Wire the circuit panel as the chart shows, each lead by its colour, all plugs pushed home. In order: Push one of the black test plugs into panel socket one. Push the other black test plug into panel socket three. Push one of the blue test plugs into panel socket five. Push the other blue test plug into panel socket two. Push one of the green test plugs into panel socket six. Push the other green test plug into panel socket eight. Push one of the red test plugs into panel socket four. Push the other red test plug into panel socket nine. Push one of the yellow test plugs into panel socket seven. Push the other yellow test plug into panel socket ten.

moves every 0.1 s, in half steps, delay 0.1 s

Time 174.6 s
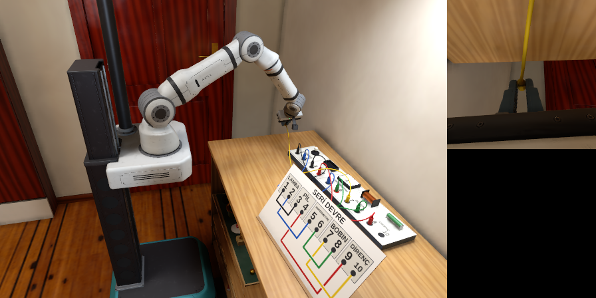C531 R583676606500579562403514482012e523565542

R535454406479496487500
R538474397479498487500
R541490393476498488500
R543498392476498490500
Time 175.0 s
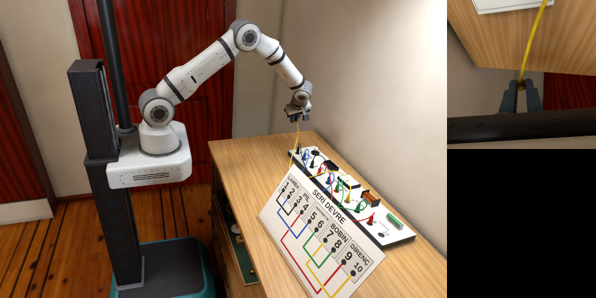C531 R590665587506586550405521475012e520555533

R546500391476500490500
R546498391474500489500
R544498390474500489500
R544500390474500489500
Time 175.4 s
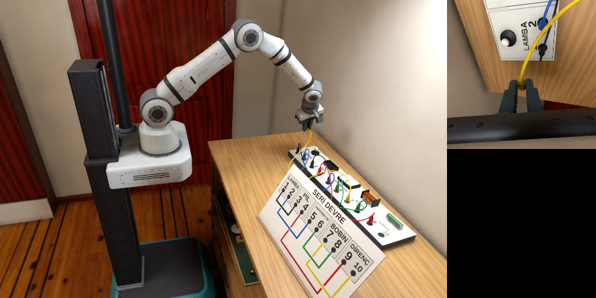C531 R600665564513593534407524470012e521554525

R546500391474500489500
R546500391474500489500
R543500392475500488500
R543500392474500489500
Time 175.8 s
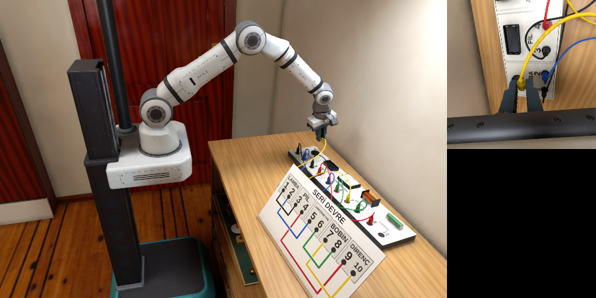C531 R611664540521596517410525466012e523555518

R546500391474500489500
R546502391474498489500
R546500391474498489500
R544500390474500489500
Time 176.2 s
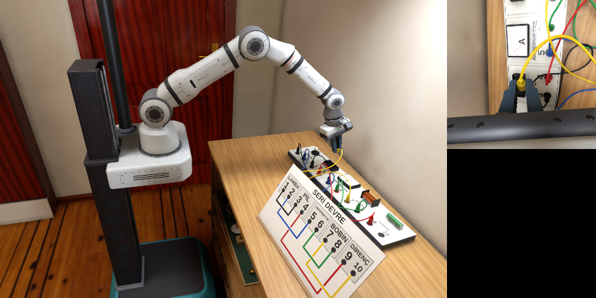C531 R621664517529596499412526460012e526558511

R546500391474500489500
R545500393474498489500
R545500393474498489500
R544500390474498489500
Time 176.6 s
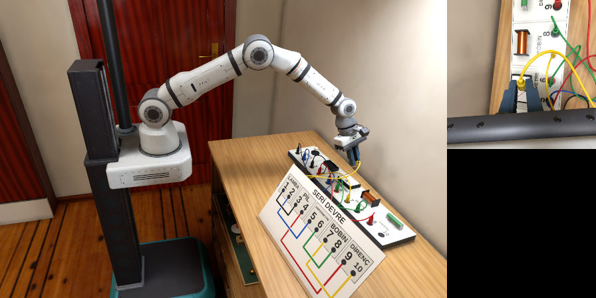C531 R631664493536591481414524454012e530564504

R544500390475498488500
R543502392475498488500
R543502392472498489500
R539500391472500489500
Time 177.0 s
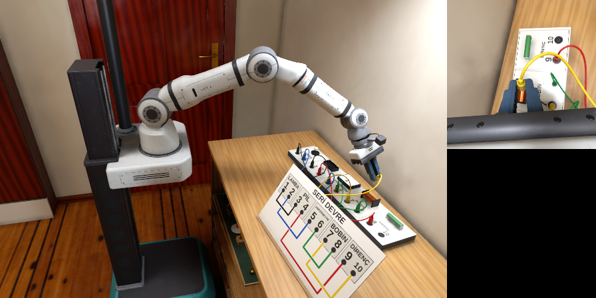C531 R641664469544583466417522449012e533572497

R526502388473500491500
R505504392476498496500
R468514410477496505500
R438530432481494515500
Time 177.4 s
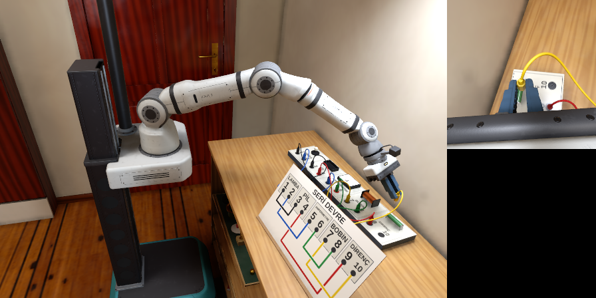C531 R647664446548573451419516444012e536581488

R445560461484492518500
R471586484487490515500
R496582499491492510500
R506552502
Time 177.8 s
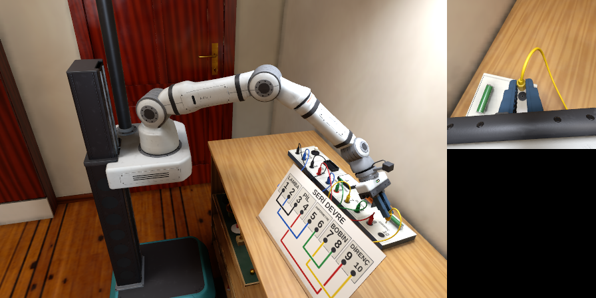C531 R637677436544571445422500438012e536583484

R503522503
hold
hold
R500500500
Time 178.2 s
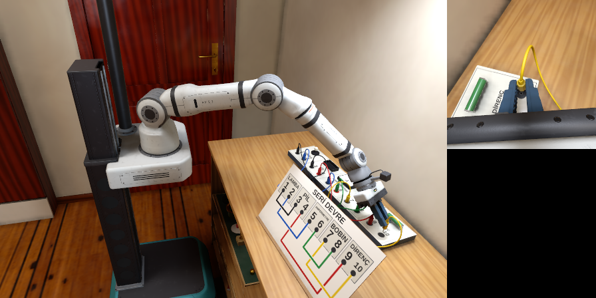C531 R638684436544570444423498437012e537589484

hold
hold
R499506502
R501512504
R501516503
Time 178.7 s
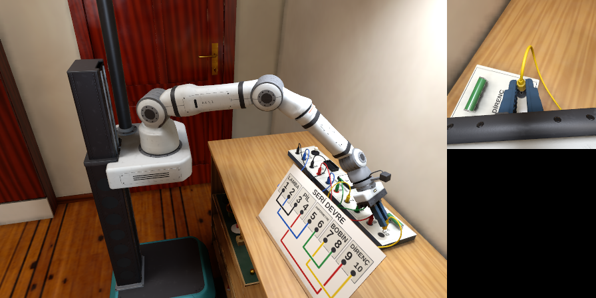C531 R638685436544570444423498437012e538590484

R502516501
R500514500
R500510500
R500510500
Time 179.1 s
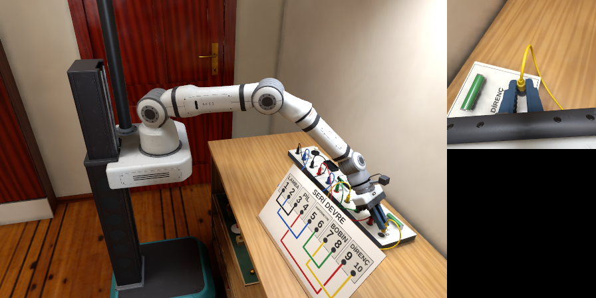C531 R638688436544570444423498437012e538592484

R500508500
hold
hold
R499502497
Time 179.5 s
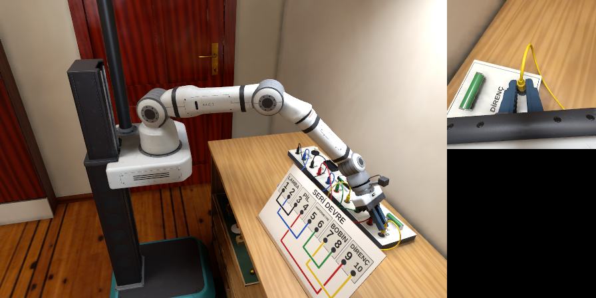C531 R639689437544570444423498437012e538593484

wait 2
R498506499
R498512499
R498518499
R499522497
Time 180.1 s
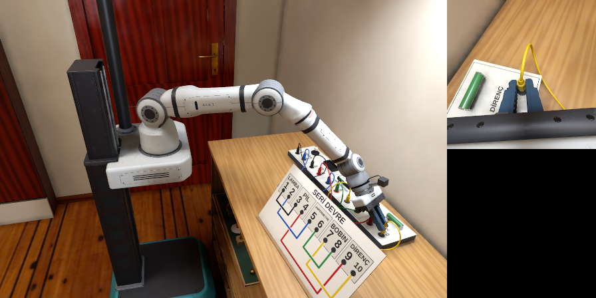C531 R638690437544570444423499437012e539594484

R499522497
R498522499
R498524499
R499526497
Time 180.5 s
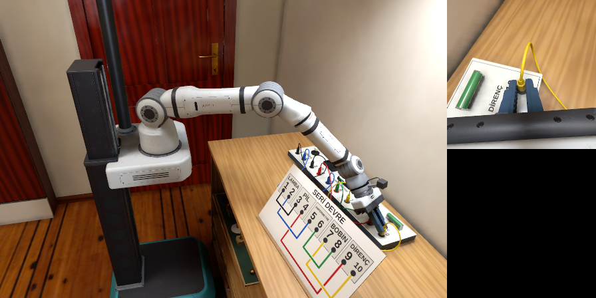C531 R638691437545570445423499436012e539596484

hold
hold
R498512499
R498506499
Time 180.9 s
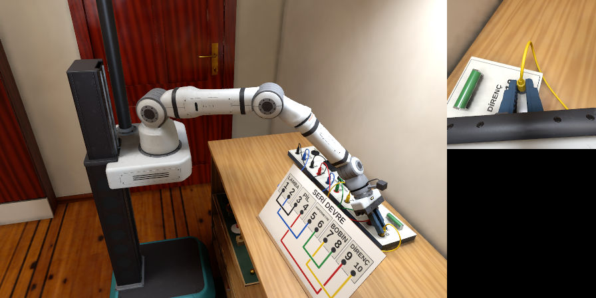C531 R639693437545570445423500436012e539596484

hold
hold
R498504499497500501500
R498502499497500501520
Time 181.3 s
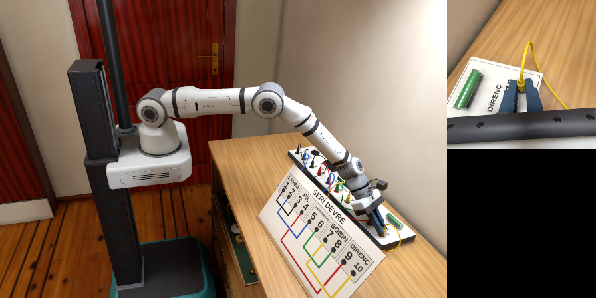C531 R639693437545571445423499436012e539596484

hold
hold
hold
hold
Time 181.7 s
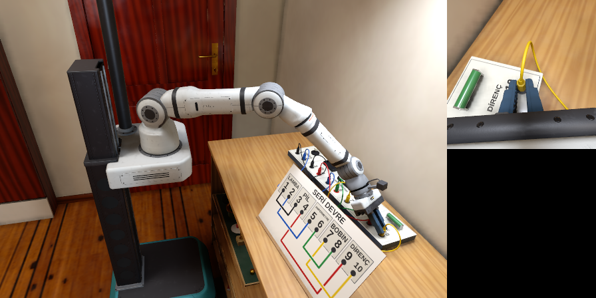C531 R639693437545571445423499436012e539596484

hold
hold
hold
hold
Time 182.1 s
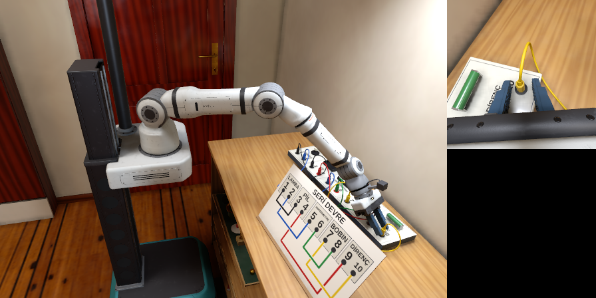C531 R638692436544570445423499436032e539596484

hold
R490486518499498504500
R479466531500498506500
R473436538501498504500
R473414538
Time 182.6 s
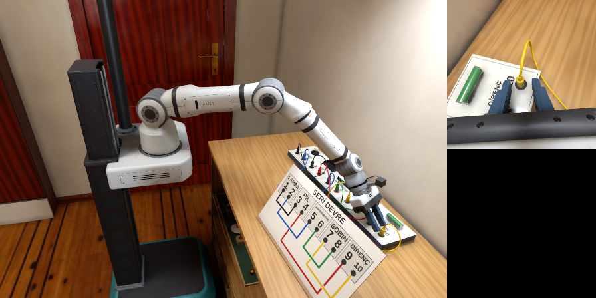C531 R636689439543572445423497436032e538591485

R478402529
R482402522499502497500
R489422515
R493448508499502497500
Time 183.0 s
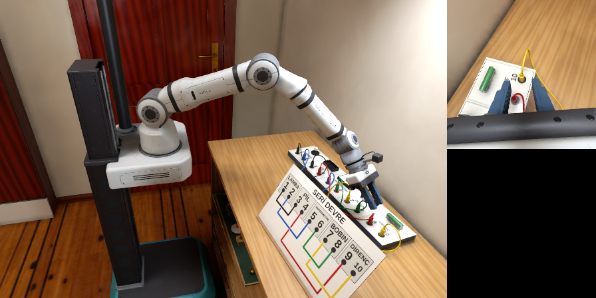C531 R631670446544571445424497436032e532572490

R497476501
hold
R500498500
hold
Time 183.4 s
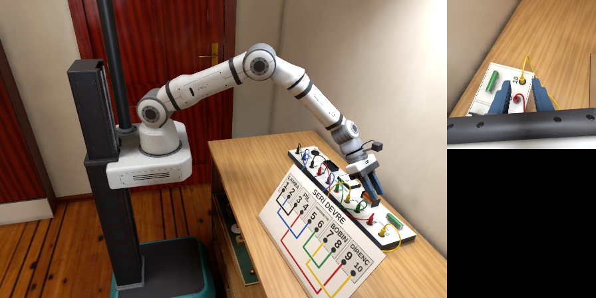C531 R630663447544570444423498436032e530567491

hold
hold
hold
hold
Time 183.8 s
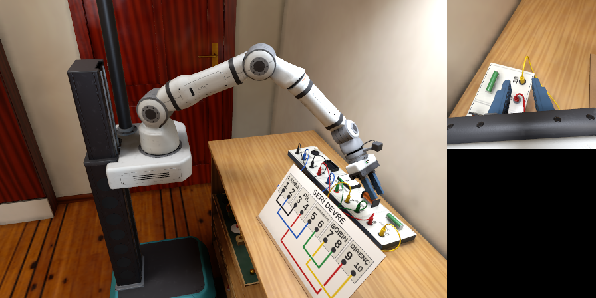C531 R630663447544570444423498436032e530567491

hold
hold
hold
hold
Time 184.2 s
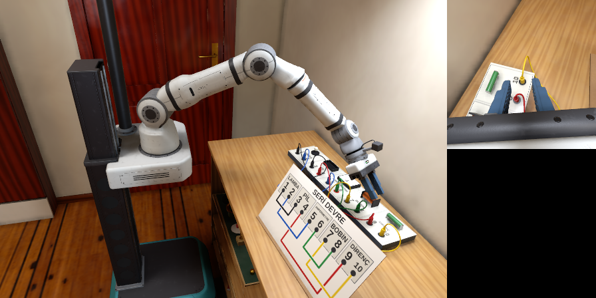C531 R630663447544570444423498436032e530567491

done
